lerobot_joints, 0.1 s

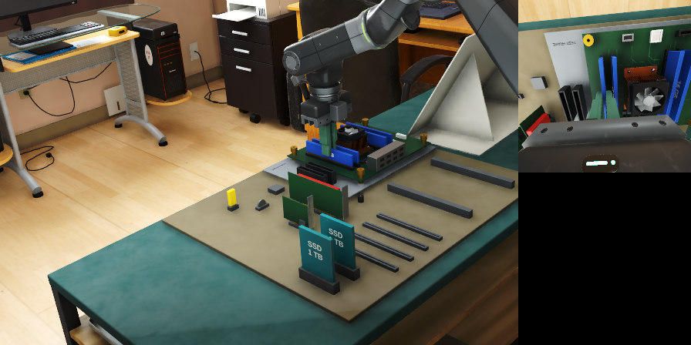R joints -3 57 57 0 67 3, 705 -31 60, 0 0 -100, -1 -100 0, 5. Torso joints 475. Base. Camera -230 970 670, 69 -58 -43, -68 -73 -10
{"j1.pos": -3.1, "j2.pos": 56.6, "j3.pos": 56.8, "j4.pos": -0.1, "j5.pos": 66.7, "j6.pos": 3.4, "grip.pos": 5, "t1.pos": 475.0, "forward.pos": 0.0, "left.pos": 0.0, "turn_left.pos": 0.0}

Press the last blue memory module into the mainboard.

{"j1.pos": -3.1, "j2.pos": 57.6, "j3.pos": 57.2, "j4.pos": 0.0, "j5.pos": 65.2, "j6.pos": 3.4, "grip.pos": 0, "t1.pos": 474.3, "forward.pos": -0.1, "left.pos": 0.1, "turn_left.pos": 0.0}
